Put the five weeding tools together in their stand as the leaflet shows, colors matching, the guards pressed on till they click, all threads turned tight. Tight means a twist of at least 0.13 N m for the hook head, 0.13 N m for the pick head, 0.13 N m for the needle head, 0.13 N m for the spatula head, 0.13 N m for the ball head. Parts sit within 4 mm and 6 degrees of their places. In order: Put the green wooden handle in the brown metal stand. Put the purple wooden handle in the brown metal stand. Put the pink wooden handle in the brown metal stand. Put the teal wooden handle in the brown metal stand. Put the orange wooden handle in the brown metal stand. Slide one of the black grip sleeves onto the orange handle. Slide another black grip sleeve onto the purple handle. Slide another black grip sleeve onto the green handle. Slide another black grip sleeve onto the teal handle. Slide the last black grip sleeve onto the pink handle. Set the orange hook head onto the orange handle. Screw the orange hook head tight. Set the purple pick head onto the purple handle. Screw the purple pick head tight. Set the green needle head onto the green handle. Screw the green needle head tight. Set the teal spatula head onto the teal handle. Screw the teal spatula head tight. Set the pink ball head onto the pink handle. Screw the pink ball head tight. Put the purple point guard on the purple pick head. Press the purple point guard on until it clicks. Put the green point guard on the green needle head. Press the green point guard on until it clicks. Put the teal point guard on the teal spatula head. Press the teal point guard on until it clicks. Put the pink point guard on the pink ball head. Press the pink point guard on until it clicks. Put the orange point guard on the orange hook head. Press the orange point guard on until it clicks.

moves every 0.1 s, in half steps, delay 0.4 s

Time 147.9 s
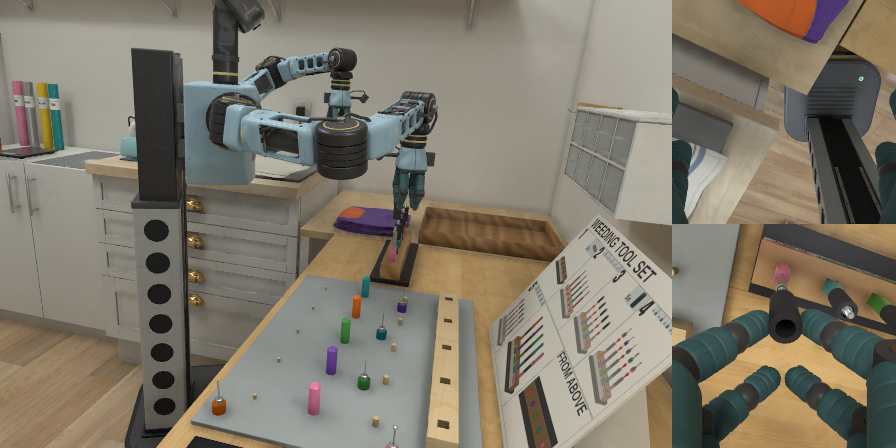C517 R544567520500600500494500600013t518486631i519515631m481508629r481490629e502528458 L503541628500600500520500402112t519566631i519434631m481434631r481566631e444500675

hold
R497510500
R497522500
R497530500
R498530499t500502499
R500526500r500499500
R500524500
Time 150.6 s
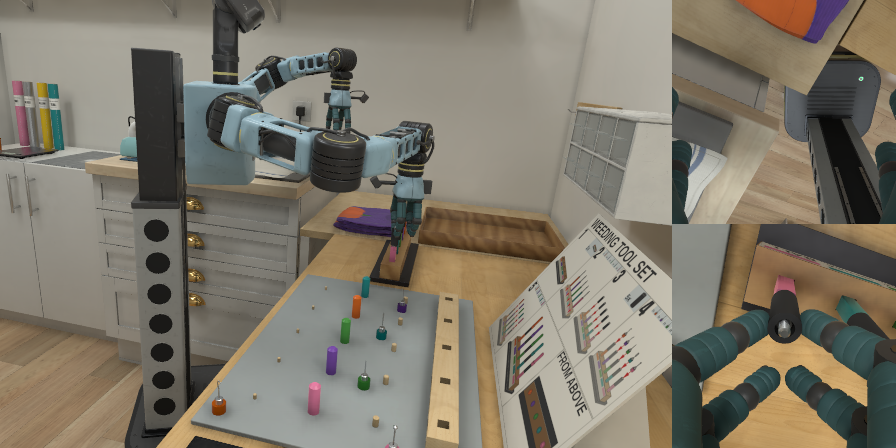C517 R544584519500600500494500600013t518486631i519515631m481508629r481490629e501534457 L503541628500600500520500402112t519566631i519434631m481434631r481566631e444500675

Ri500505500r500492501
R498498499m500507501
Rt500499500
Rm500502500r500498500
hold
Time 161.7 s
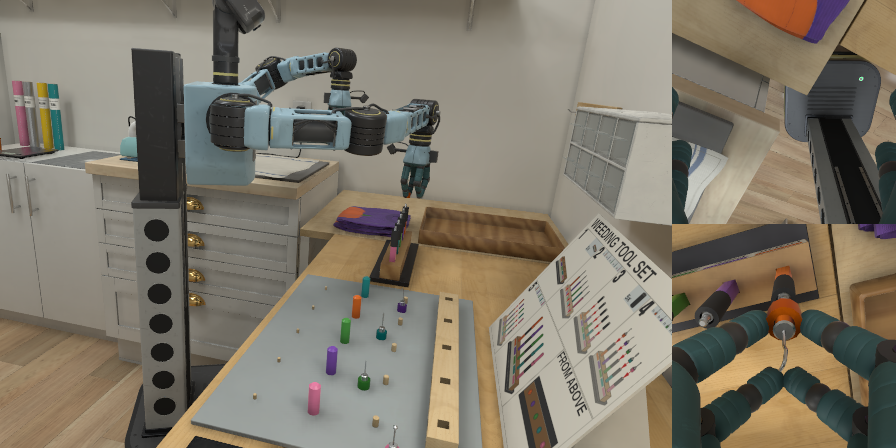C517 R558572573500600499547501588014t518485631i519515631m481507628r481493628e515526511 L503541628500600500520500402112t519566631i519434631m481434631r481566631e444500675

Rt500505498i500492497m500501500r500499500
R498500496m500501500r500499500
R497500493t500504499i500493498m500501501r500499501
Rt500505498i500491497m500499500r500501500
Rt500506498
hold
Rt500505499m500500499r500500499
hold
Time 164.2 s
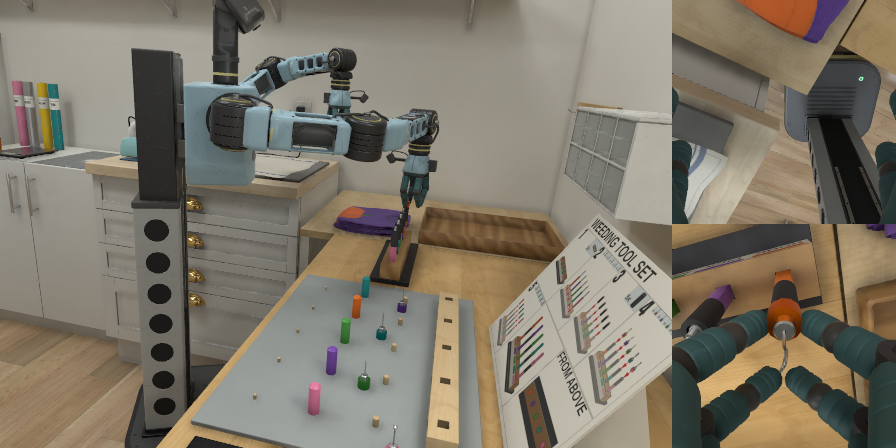C517 R558579573500600500547500588014t518485631i519516631m481510629r481490629e515529510 L503541628500600500520500402112t519566631i519434631m481434631r481566631e444500675

R479500485501644498500i500492497m500499500r500501500
R477500488501658498500
R474500491500662500500i500491497m500498500r500501500
R474500498502664501500t500506498r500501499
R473500503500664500500e499508492
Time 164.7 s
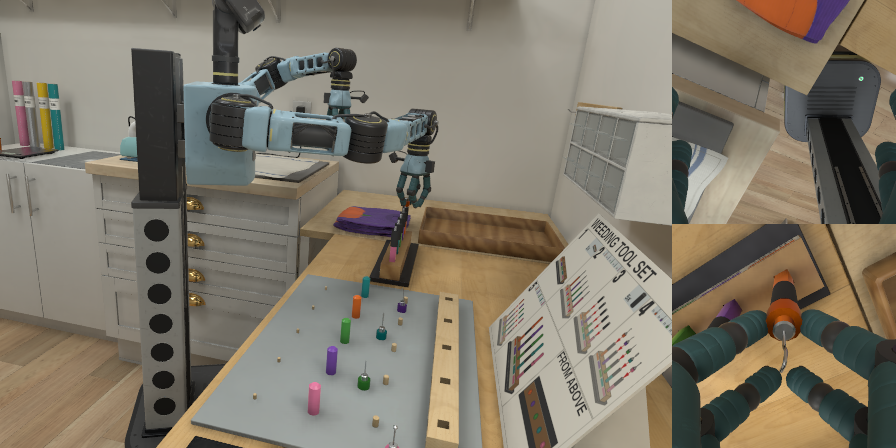C517 R557579572500600500575500566014t518485631i519515631m481509628r481491629e515530509 L503541628500600500520500402112t519566631i519434631m481434631r481566631e444500675

R474500508500662500500e498508499
R477500511500662500500e500504507
R481500516500662500500e498508513
R486500519500664500500e498506520
R492500519500642500500
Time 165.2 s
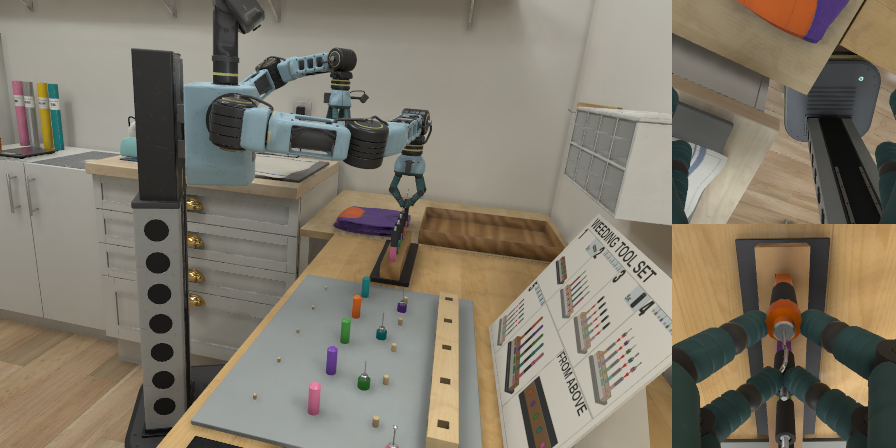C517 R553579571500600500593500464014t518485631i519515631m481507628r481492628e515532505 L503541628500600500520500402112t519566631i519434631m481434631r481566631e444500675

R495500511500596500500
R496500505500552500500t500503499i500495498m500501500
R497500500500524500500t500501500i500499500m500501500
R498500499500512500500t500498500i500502500m500502500r500498500
R498500499t500496500i500504500m500504500r500496500
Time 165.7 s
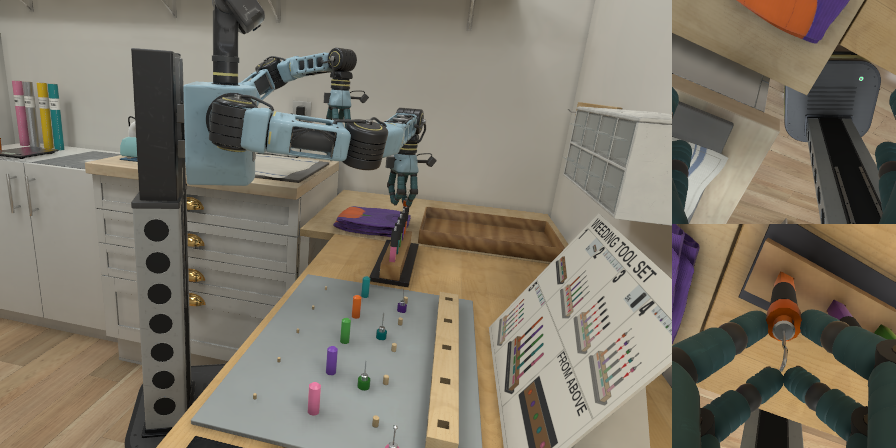C517 R550579575500600500516500401014t518485631i519515631m481507629r481492628e515532507 L503541628500600500520500402112t519566631i519434631m481434631r481566631e444500675

Rt500496500i500504500m500504501r500495501
Rm500505501r500495501
Rm500507501r500494502
Rm500507501r500494502
Rt500499500m500506501r500495502
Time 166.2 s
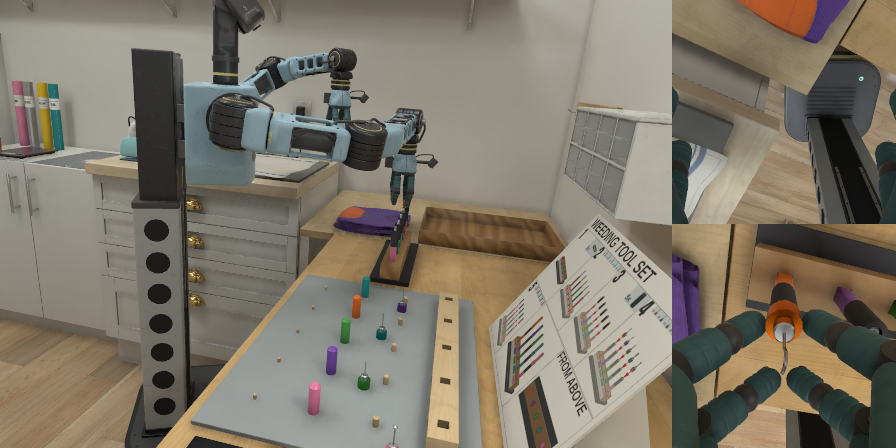C517 R550579575500600500499500400020t518482631i519518631m481510629r481489628e515533508 L503541628500600500520500402112t519566631i519434631m481434631r481566631e444500675

R499500494500478500500m500504501r500496501
R499500487500434500500
R502500480500388500500
R505500476502358501500e503494482
R511498478502346501500r500499500e502488484
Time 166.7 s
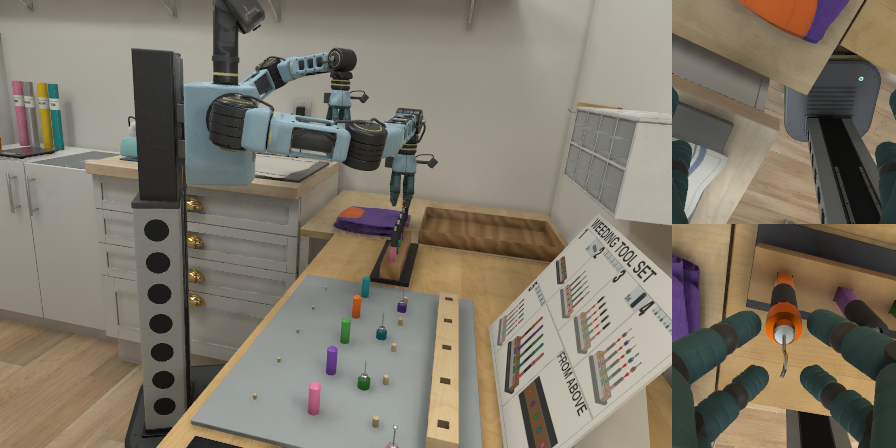C517 R550579575500600500499500400025t518480631i519520631m481518630r481482631e515533508 L503541628500600500520500402112t519566631i519434631m481434631r481566631e444500675

R514498481502342501500
R519498484500340500500
R521498488500340500500
R524500495500340500500
R523500499500340500500e498488516
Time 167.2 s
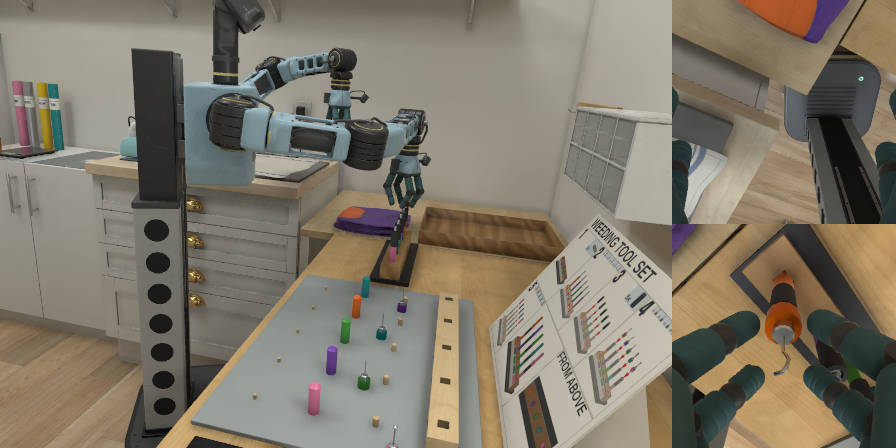C517 R551579572500600500569500428025t518479631i519521631m481520631r481480631e515532505 L503541628500600500520500402112t519566631i519434631m481434631r481566631e444500675

R521500505500340500500
R520498510501340498500
R515498511501364498500t500505500i500495500m500496500r500504500
R510498507501412498500
R503498502500458500500t500505500i500495500m500496500r500504500
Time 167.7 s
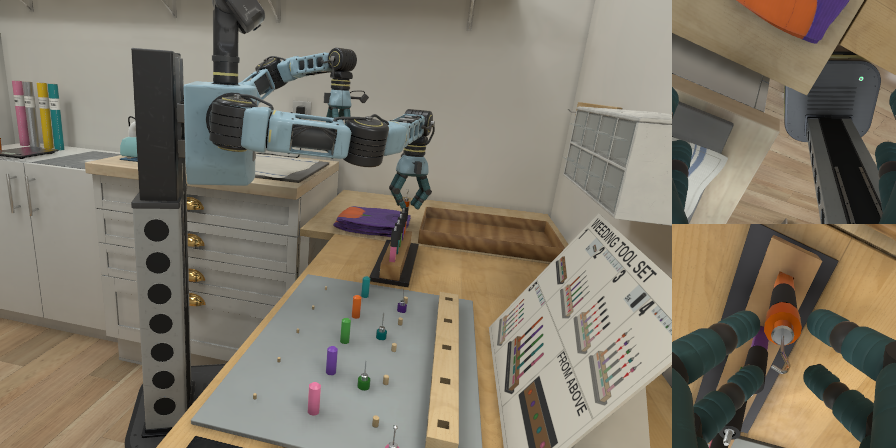C517 R555579571500600500596501527025t518479631i519521631m481520631r481479631e515531506 L503541628500600500520500402112t519566631i519434631m481434631r481566631e444500675

R500498497500488500500t500501500i500499500m500499500r500502500
R495498496500520500500t500503499i500494498m500496499r500504499
R490498490500566500500t500506497i500489496m500491497r500509497
R485498487500610500500t500509497i500486495m500489496r500511496e501504481
R479498485500638500500i500488495e502506477
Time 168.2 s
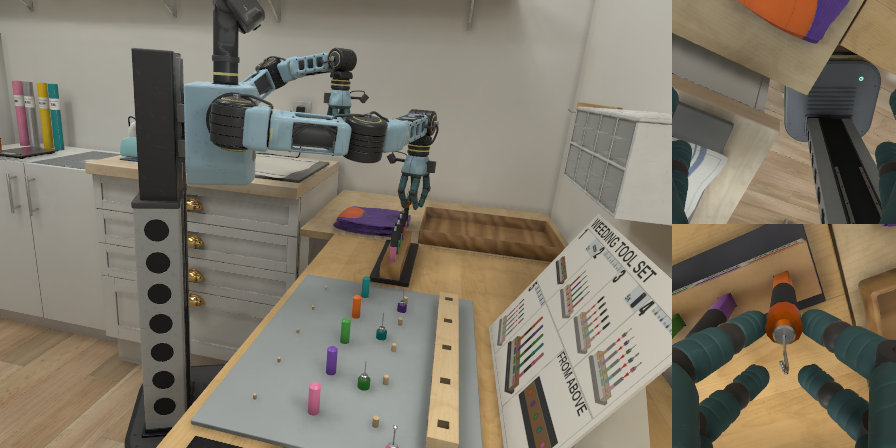C517 R558579573500600500556500583017t518484631i519517631m481516631r481483631e515529509 L503541628500600500520500402112t519566631i519434631m481434631r481566631e444500675

R477498488500650500500t501509497i500487495m500494498r500506498e503504482
R475500494500654500500m500497499r500503499e501508486
R474500498500656500500t500508497i500488495m500498499r500502499e500508490
R475500504500656500500t500507498i500489496m500499500r500501500e500508497
R475498507500656500500e498508499
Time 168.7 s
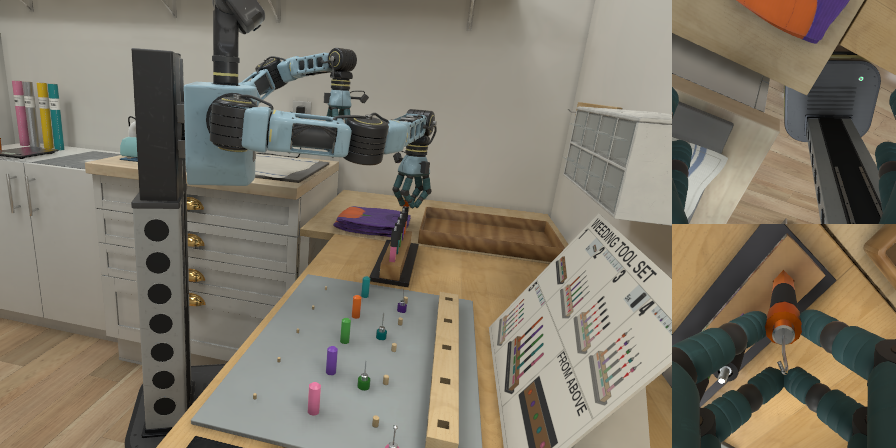C517 R556579571500600500591500541014t518485631i519515631m481507628r481493628e515530507 L503541628500600500520500402112t519566631i519434631m481434631r481566631e444500675

R479498512500656500500i500490496r500501500e499508509
R482500514500656500500t500506498i500491497m500500499r500500499e497508510
R486500519500656500500m500501500r500499500
R490500517501634498500t500505498i500492497
R495500511501592498500
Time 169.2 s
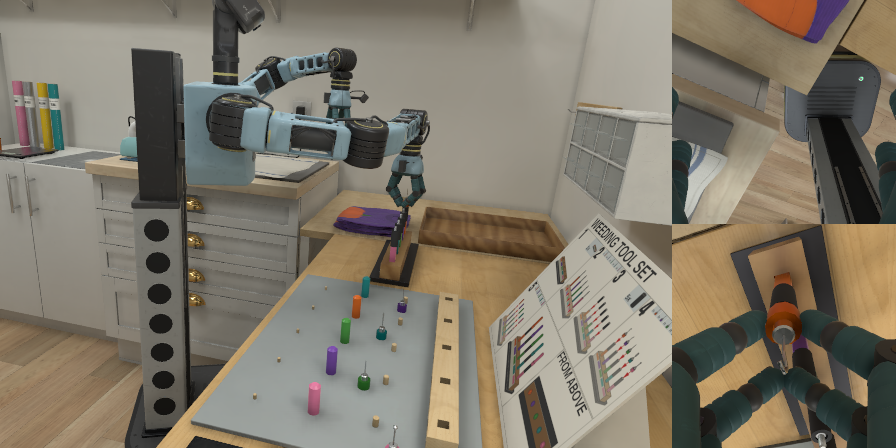C517 R551579572500600500581500442014t518485631i519515631m481507628r481493628e515531505 L503541628500600500520500402112t519566631i519434631m481434631r481566631e444500675

R496500505500550500500t500503499i500495498
R497498500500524500500t500501500i500499500
R498498496500490500500t500498500i500502500m500502500r500498500
R501498488500440500500t500496500i500504500m500504500r500496500
R504498481500392500500t500496500i500504500m500505500r500495500
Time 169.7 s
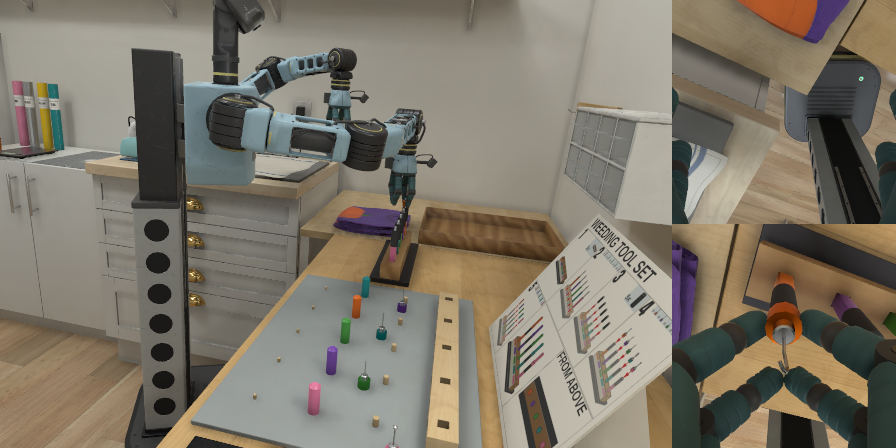C517 R549579575500600500506500400014t518485631i519515631m481508628r481492628e515533507 L503541628500600500520500402112t519566631i519434631m481434631r481566631e444500675

R506498477500358500500m500505501r500495501e503488485
R511498478500346500500m500506502r500494502
R515500479500342500500m500506502r500494502
R519500484500340500500m500506502r500495502
R521498488502340501500r500496501
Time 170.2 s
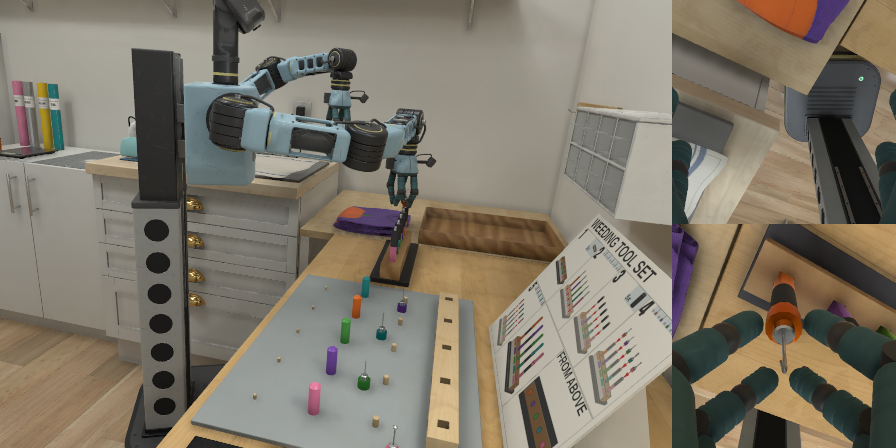C517 R550579574500600500534500406022t518481631i519519631m481512628r481488628e515533506 L503541628500600500520500402112t519566631i519434631m481434631r481566631e444500675

R524498495500340500500m500503501e499488509
R523498499500340500500e500486520
R521500505500340500500e498486523
R519500511500340500500
R515498511500362500500t500505500i500494500m500495500r500504500
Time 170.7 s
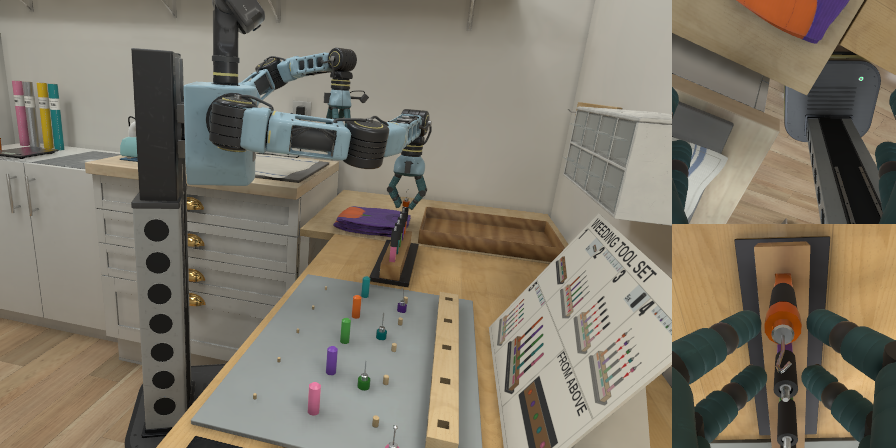C517 R553579571500600500599500484024t518480631i519520631m481519631r481481631e515532504 L503541628500600500520500402112t519566631i519434631m481434631r481566631e444500675

hold
R502498501500458500500t500505500m500495500
Rt500501500i500498499m500499500r500499500
R496500495501520498500t500504498i500494497m500496498r500504498
R491500491501566498500t500507497i500489495m500491496r500509497
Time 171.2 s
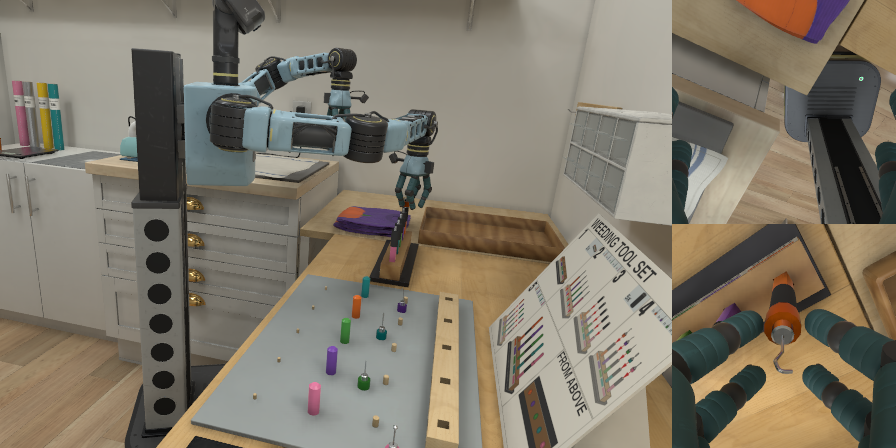C517 R557579573500600500565500576019t518482631i519518631m481518631r481482631e515529508 L503541628500600500520500402112t519566631i519434631m481434631r481566631e444500675

R485500487501610498500t500508497i500486495m500489496r500511496
R481498486500638500500i500487495e501506478
R477498488500650500500t500508497r500505498e501506481
R476498492500654500500r500503499e501506486
R474498498500656500500e500506490
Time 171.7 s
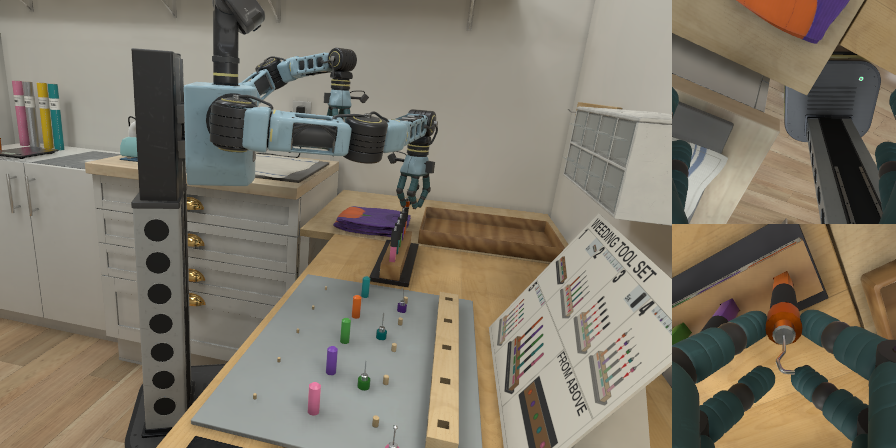C517 R557579572500600500569500572014t518485631i519515631m481510629r481488629e515530509 L503541628500600500520500402112t519566631i519434631m481434631r481566631e444500675

R475498504502656501500e499508494
R475498507502656501500e500508503
R479498512500656500500e499506509
R482498514500656500500
R486498519500656500500
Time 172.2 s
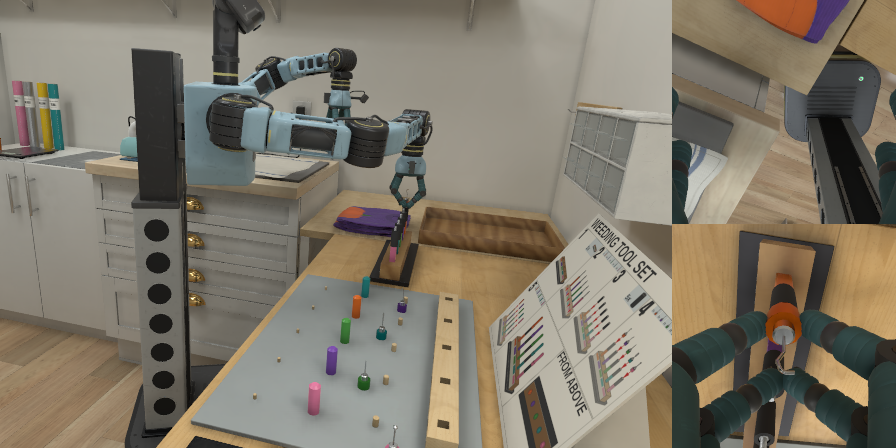C517 R553579571500600500598500480014t518485631i519515631m481506627r481493627e515531505 L503541628500600500520500402112t519566631i519434631m481434631r481566631e444500675

R490498517500636500500
R495498511500592500500
R496498505500550500500t500504499i500493498m500499500r500501500
R497498500501522498500t500501500i500499500m500499500r500501500
R497498500501512498500t500498500i500502500m500502500r500498500
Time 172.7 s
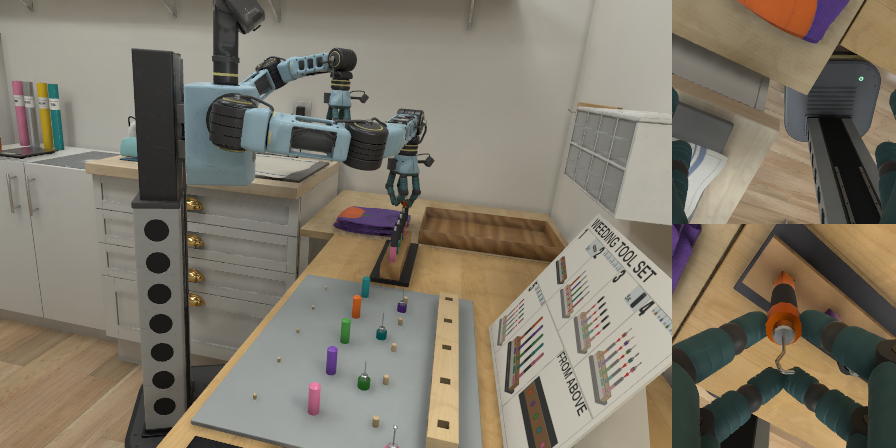C517 R550579574500600500532500405014t518485631i519515631m481506628r481493627e515532506 L503541628500600500520500402112t519566631i519434631m481434631r481566631e444500675

Rt500496500i500504500m500504500r500496500
R498500499m500504500r500496500
Rm500505501r500496501
Rt500499500m500507502r500494502
Ri500501500m500508502r500493502
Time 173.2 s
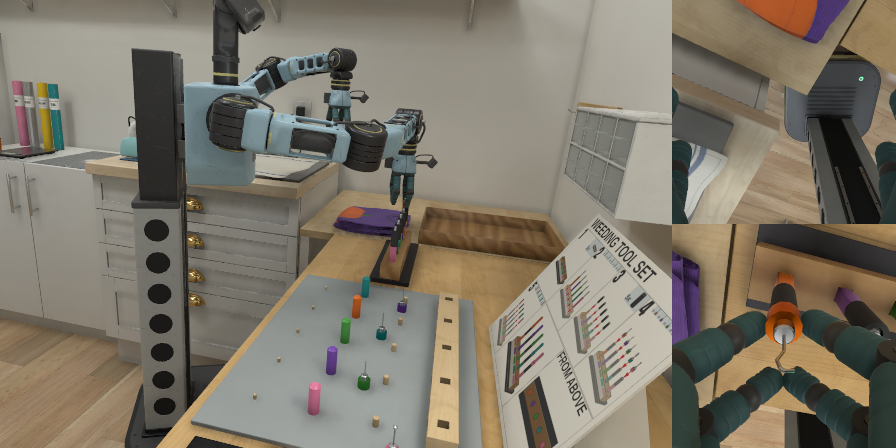C517 R549579575500600500499500400017t518483631i519517631m481507628r481491628e515533507 L503541628500600500520500402112t519566631i519434631m481434631r481566631e444500675

Rt501499500i500501500m500507502r500494502
R497498493500478500500m500505501r500495501
R501498486500434500500m500503501r500497501
R502498480500388500500m500502501e504490488
R508498476500358500500e503488485
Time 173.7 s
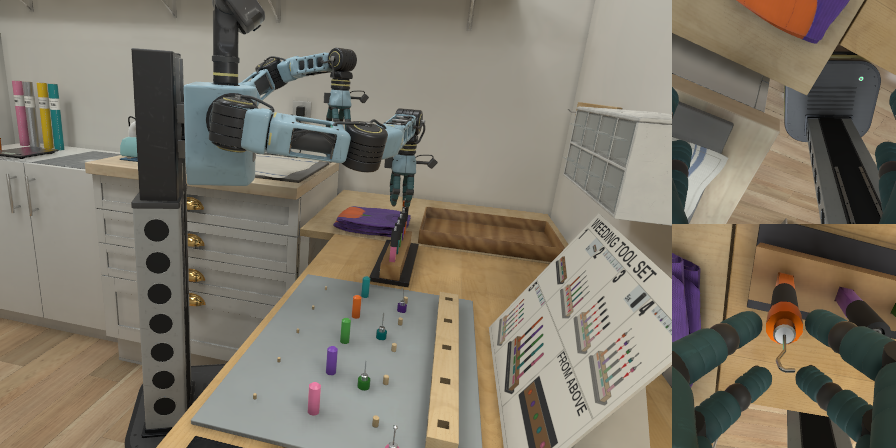C517 R549579576500600500499500400023t518480631i519520631m481516630r481484629e515534507 L503541628500600500520500402112t519566631i519434631m481434631r481566631e444500675

R511498478500346500500e502486487
R514500481500342500500e501490491
R518500486500342500500e502490501
R521498488500340500500e501492506
R522498494500340500500e501490513
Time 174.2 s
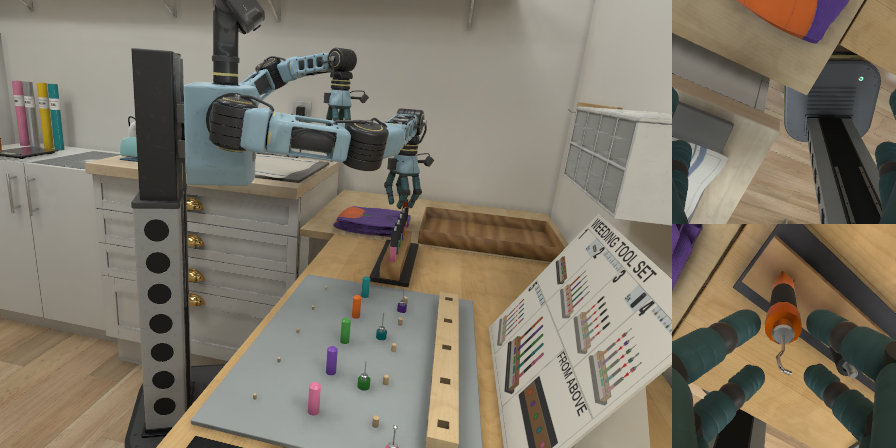C517 R550579573500600500552500415024t519480631i519520631m481520631r481480631e515533505 L503541628500600500520500402112t519566631i519434631m481434631r481566631e444500675

R523498499500340500500e499492519
R521500505500340500500e498488523
R520498510500340500500
R516498509500364500500t500505500i500495500m500495500r500504500
hold
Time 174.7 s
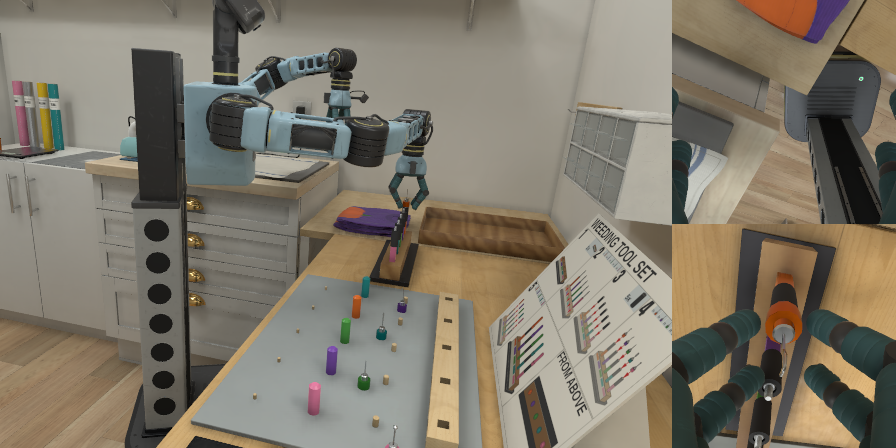C517 R554579571500600500600500505024t519480631i519520631m481520631r481480631e515531505 L503541628500600500520500402112t519566631i519434631m481434631r481566631e444500675

Rt500505500i500495500m500495500r500504500
R498500499501488498500t500501500i500499500m500499500r500500501
R495500496501520498500t500503499i500494498m500495498r500504499
R491500491500566500500t500506498i500489496m500490496r500509497
R485500487500610500500t500508497i500487495m500488495r500512495
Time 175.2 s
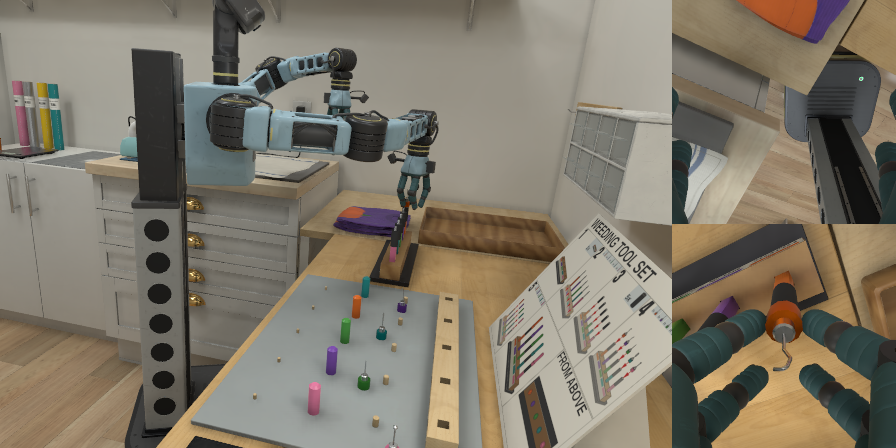C517 R558579573500600500559501581017t519484631i519517631m481517631r481483631e515529509 L503541628500600500520500402112t519566631i519434631m481434631r481566631e444500675

R481498486500638500500
R477498488500650500500t500509497i500487495m500494498r500506498e501508478
R475498494500654500500m500496499r500503499e500502483
R474500498500656500500m500497499
R475498504500656500500t500508497i500488496m500498499
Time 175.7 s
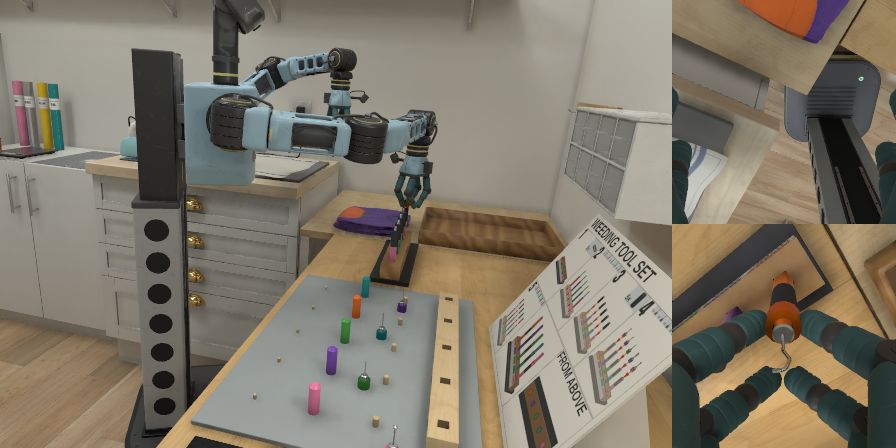C517 R557579572500600500582500558014t519485631i519515631m481506627r481492628e515530508 L503541628500600500520500402112t519566631i519434631m481434631r481566631e444500675

R477498508500656500500t500507498i500489497r500502500
R479498512500654500500i500490497m500499500r500501500
R482500514500654500500t500506498e497508510
R486500519501656498500i500491497m500501500r500499500e498504516
R490500517501634498500t500505498i500492497m500501500
